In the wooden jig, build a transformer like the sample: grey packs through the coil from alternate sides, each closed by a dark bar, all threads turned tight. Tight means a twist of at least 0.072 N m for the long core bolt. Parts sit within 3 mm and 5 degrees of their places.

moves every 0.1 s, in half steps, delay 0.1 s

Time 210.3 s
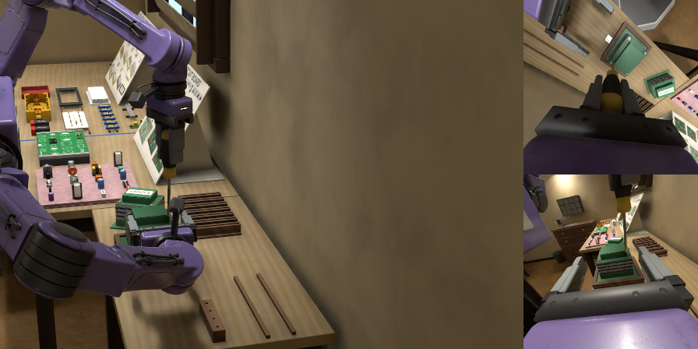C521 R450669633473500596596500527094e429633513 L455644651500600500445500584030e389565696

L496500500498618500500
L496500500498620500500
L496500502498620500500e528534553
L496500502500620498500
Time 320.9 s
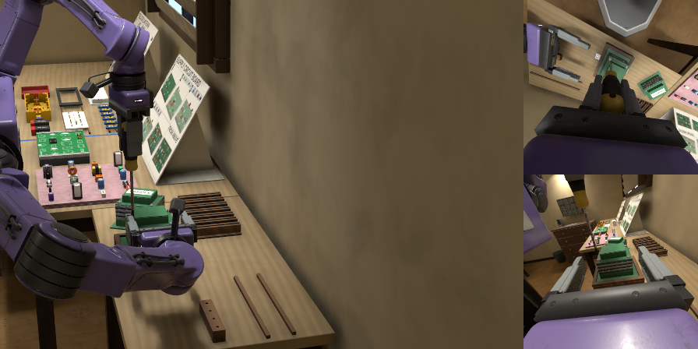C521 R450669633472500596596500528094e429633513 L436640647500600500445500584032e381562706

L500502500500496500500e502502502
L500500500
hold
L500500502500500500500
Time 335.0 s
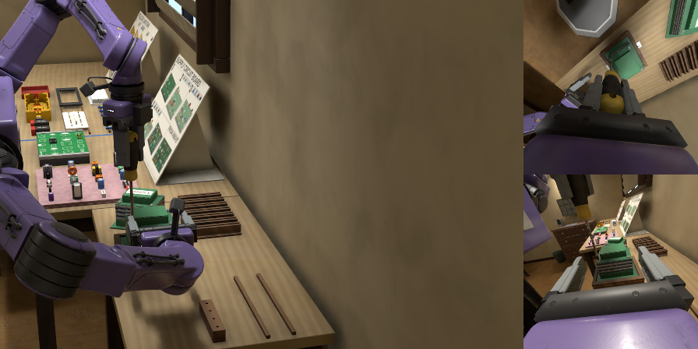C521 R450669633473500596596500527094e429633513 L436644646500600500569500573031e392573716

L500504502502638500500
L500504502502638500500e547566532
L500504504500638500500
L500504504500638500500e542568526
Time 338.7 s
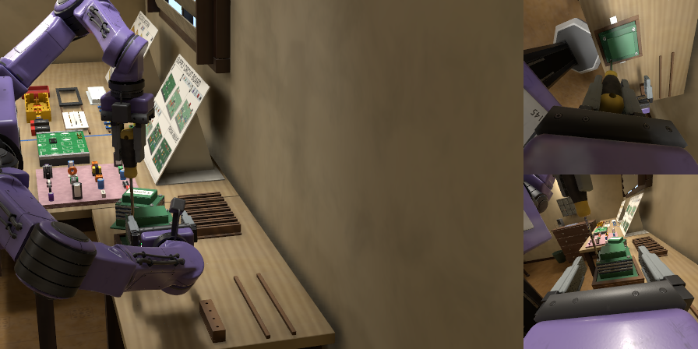C521 R450669633472500596596500528094e429633513 L435643646500600500600500503031e396577719

L502498500500358500500
L502498500500358500500e452446456
L502498500500360500500
L500498500500360500500
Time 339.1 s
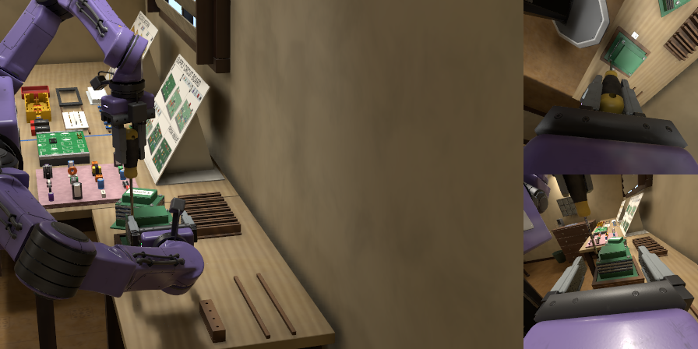C521 R450669633472500596596500528094e429633513 L436643646500600500562500578031e387567711

L500498500500360498500e450458446
L500500500500358498500e469476465
L500504502500366500500e476484470
L502510502500406500500
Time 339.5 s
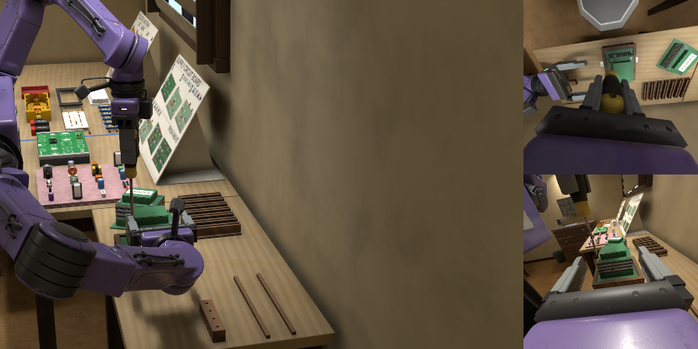C521 R450669633472500596596500528094e429633513 L436643646500600500492500600031e381562705

L502512502
L500510500500486500500
L498506502500502500500
L498504502500522500500
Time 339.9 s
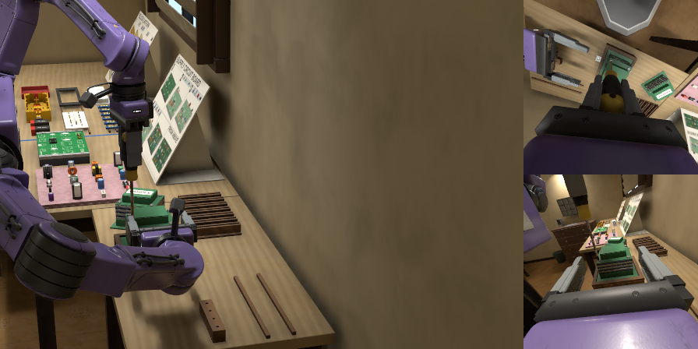C521 R450669633473500596596500527094e429633513 L436644646500600500453500588031e379561702

L500504502500550500500
L500504500502586502500e537526539
L500504500502614502500
L498504502502630502500
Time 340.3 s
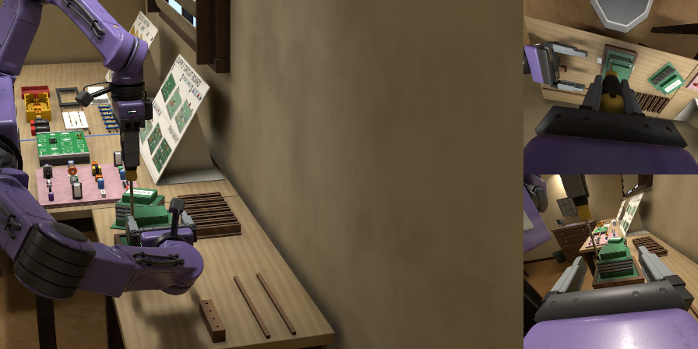C521 R450669633473500596596500527094e429633513 L436644646501600500484500599031e384564707

L498504502500636502500e553550557
L498504504500638500500
L500504504500638500500e554560549
L500504502502638502500
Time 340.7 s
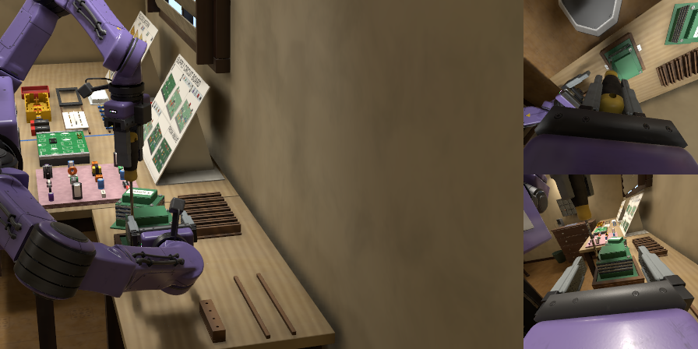C521 R450669633473500596596500527094e429633513 L435644646501600500561500580031e392573716

L500504502502638500500e549564534
L500504502502638500500
L500504504500638500500e544568530
L500504504500638500500
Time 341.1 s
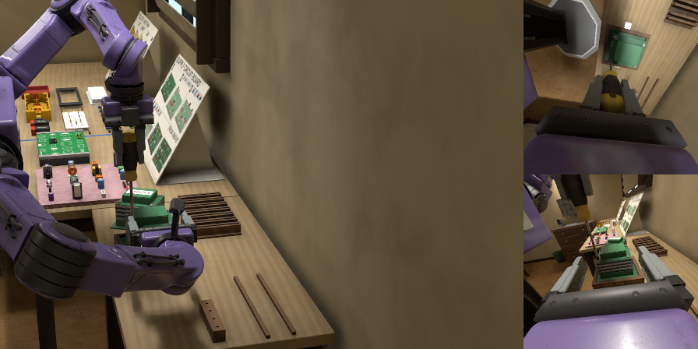C521 R450669633473500596596500527094e429633513 L435644646500600500600500509031e400583722

L500504504500638500500e540570522
L500504504500640500500
L500504502500640500500e537572511
L502504502500638500500
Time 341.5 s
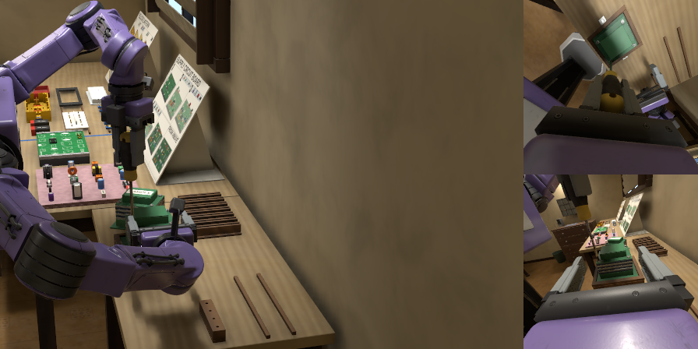C521 R450669633473500596596500527094e429633513 L435645646501600500574500433031e406594725

L502504502500638500500e534574503
L502504502500638500500
L500504502500638500500e530576497
L502504502500638500500
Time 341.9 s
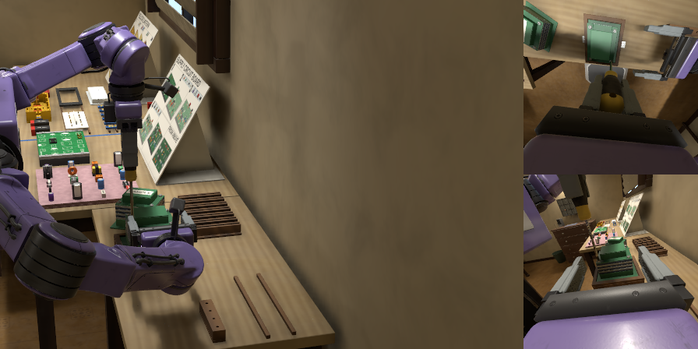C521 R450669633473500596596500527094e429633513 L435645646500600500500500400031e411606725

L502504502500638500500e525574492
L502504502500638500500
L502504502500630500500
L502504502500592500500e509532493
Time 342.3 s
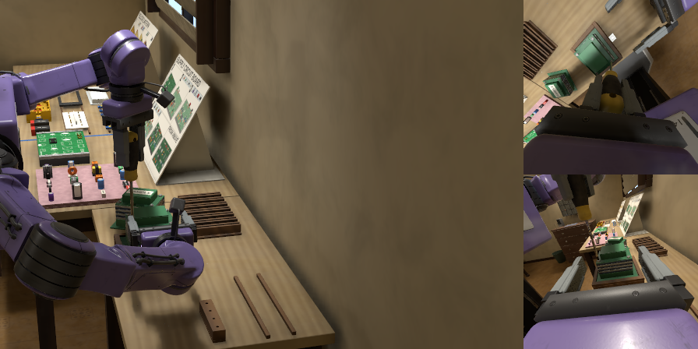C521 R450669633473500596596500527094e429633513 L436645646500600500427500432031e415617723

L502504502500550500500
hold
hold
hold
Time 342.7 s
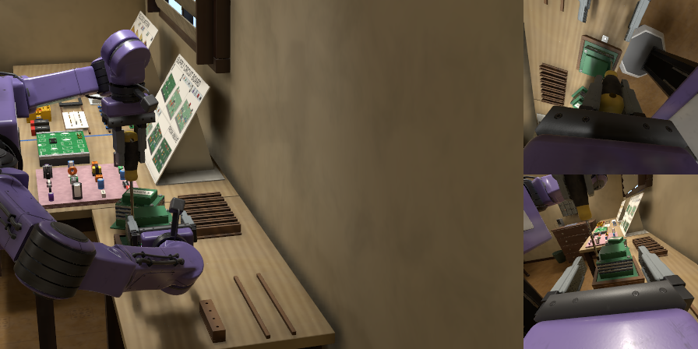C521 R450669633472500596596500528094e429633513 L436645646500600500410500457031e416619723

L500496500
L500488500500492500500
L500488502500452500500
L500490502500406500500
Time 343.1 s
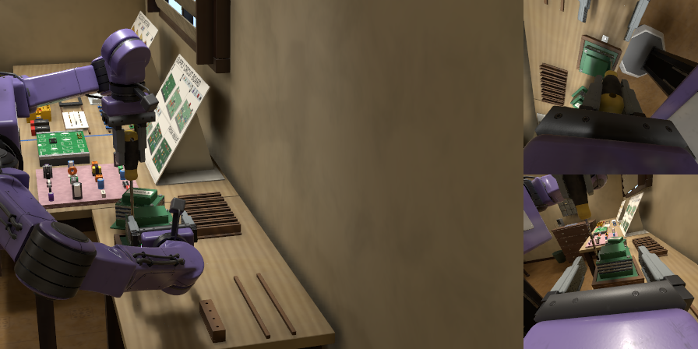C521 R450669633472500596596500528094e429633513 L436643646500600500414500450031e415616723

L498496500500374500500e477434514
L498498500500362500500
L500498500500360500500e473434508
L500498500500358500500
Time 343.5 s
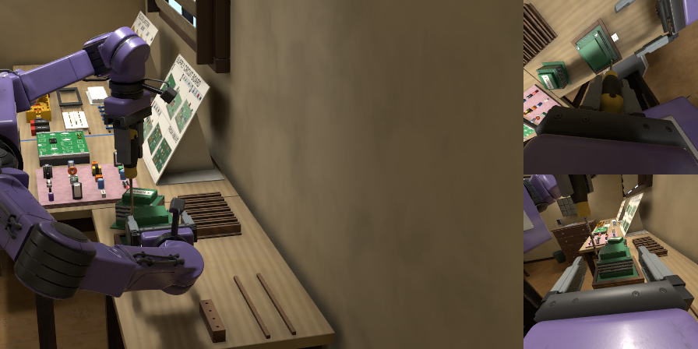C521 R450669633472500596596500528094e429633513 L435643646500600500476500403031e411604725

L500498500500358498500e470434497
L500498500500358498500
L498498500500360498500e464434493
L500498498498360500500
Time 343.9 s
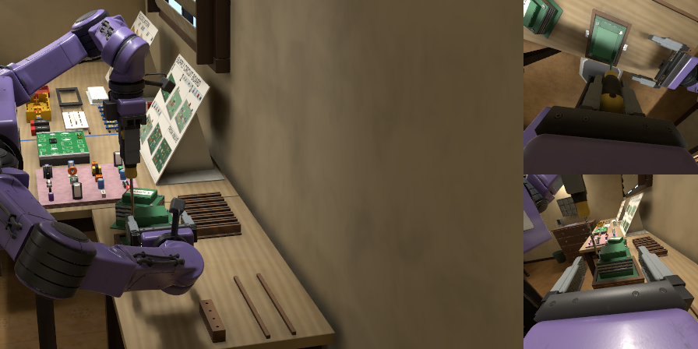C521 R450669633472500596596500528094e429633513 L435643646500600501558500419031e405592724

L500498498498358500500e461434483
L500498500500358500500
L500498500500358500500e458436472
L500498500500358500500
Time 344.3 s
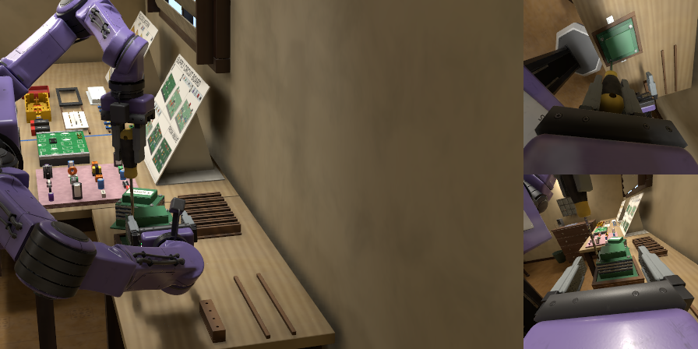C521 R450669633472500596596500528094e430633513 L435643646500600500600500492031e398580721

L500498498500358500500e455442464
L500500500500358500500
L502500500500360500500e452448456
L502498500500360500500
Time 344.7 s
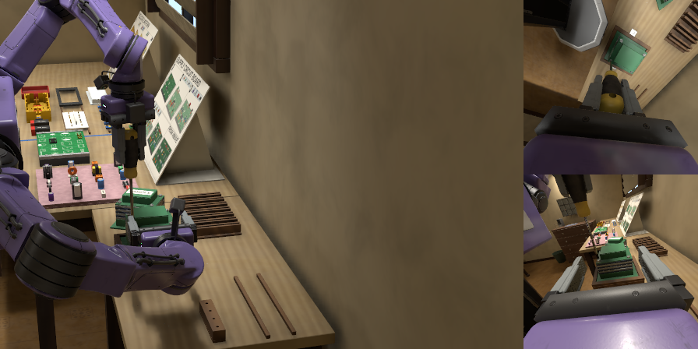C521 R450669633472500596596500528094e430633513 L435643646500600500578500563031e392572716

L502498500500360500500e448452445
L502498502500358498500e452458448
L500500502500358498500e469474465
L500504502500366500500e475482468
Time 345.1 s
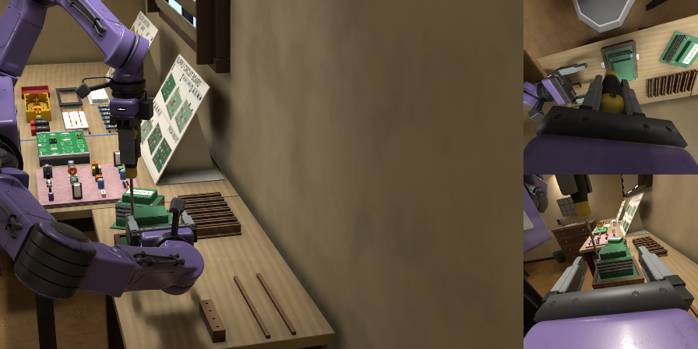C521 R450669633472500596596500528094e429633513 L436643646500600500492500600031e381562705

L500510502500406500500
L500512500
L500510500
L500506502500502500500
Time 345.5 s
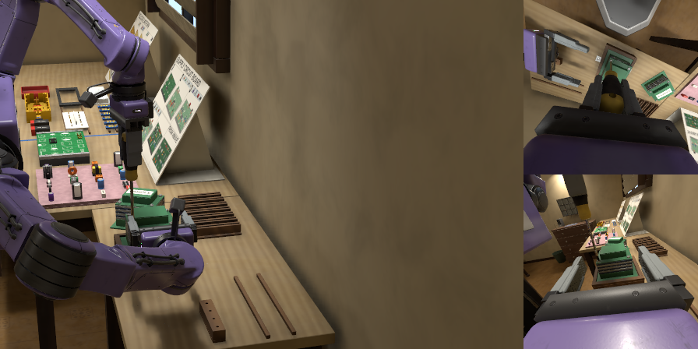C521 R450669633472500596596500528094e429633513 L436645646500600500453500588031e379561701

L500504502500522500500
L500504502500550500500
L498504500502586500500e535524539
L498504500502614500500
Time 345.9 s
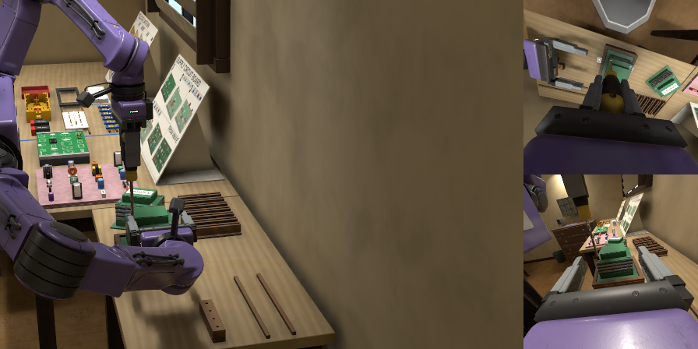C521 R450669633473500596596500527094e429633513 L436645646501600500476500597031e382563705

L500504502502630502500
L500504502500636502500e555552555
L500504502500638502500
L498504502500638502500e552560549
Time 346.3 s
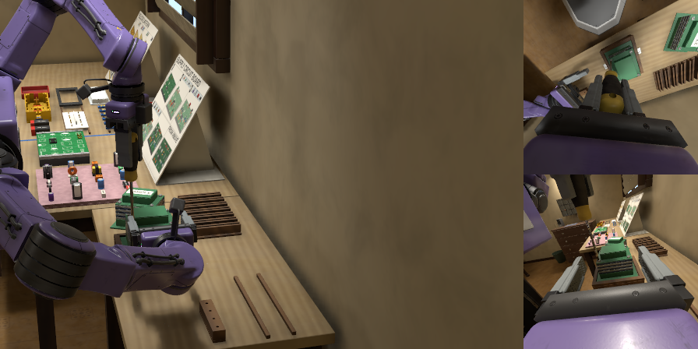C521 R450669633473500596596500527094e429633513 L436645646501600500552500585031e390570714

L500504504500638500500
L500504504502638500500e549564538
L500504504502638500500
L500504502502638500500e546566526
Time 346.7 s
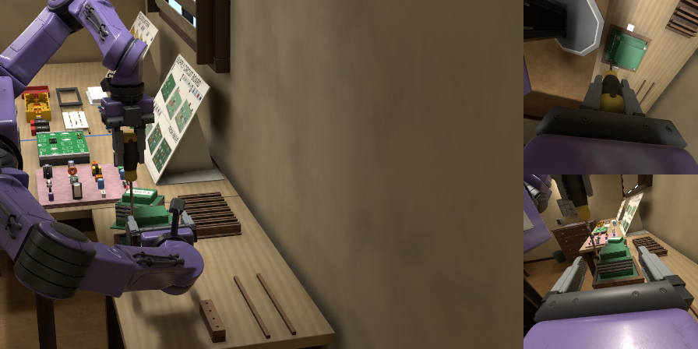C521 R450669633473500596596500527094e429633513 L435645646500600500598500519031e398581721

L500504502500638500500
L500504504500638500500e540570520
L500504504500638500500
L500504504500638500500e535572515
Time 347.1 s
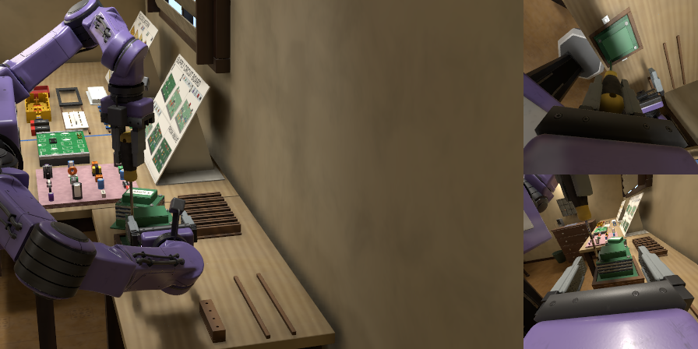C521 R450669633473500596596500527094e429633513 L435645646501600500581500441031e405592725

L502504502500638502500
L502504502500638502500e534574503
L502504502500638500500
L500504502500638500500e530576497
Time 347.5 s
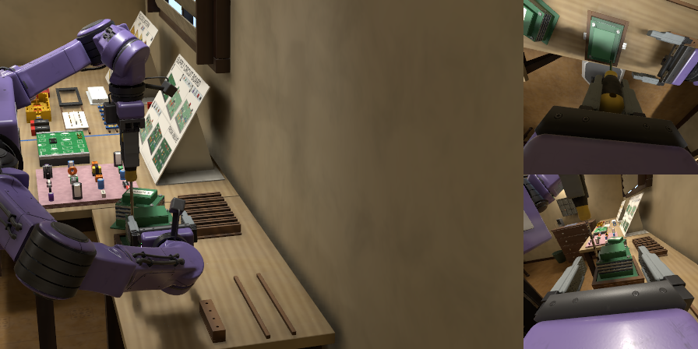C521 R450669633473500596596500527094e429633513 L436645646500600500511500401031e410603725

L500504502500638500500
L502504502500638500500
L502504502500638502500e521570488
L502504502500632500500e515552489
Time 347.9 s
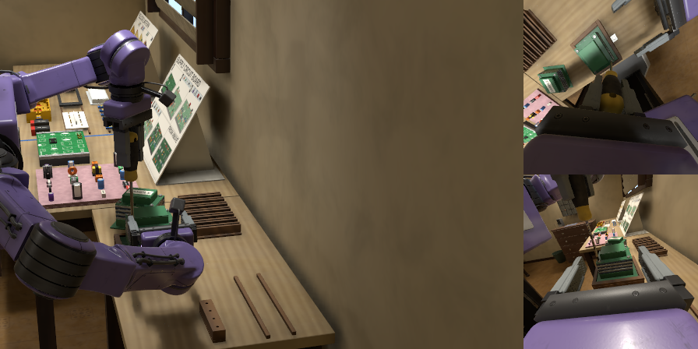C521 R450669633473500596596500527094e429633513 L436645646500600500434500425031e415615724

L502504502500592500500
L500504502500548500500
hold
hold
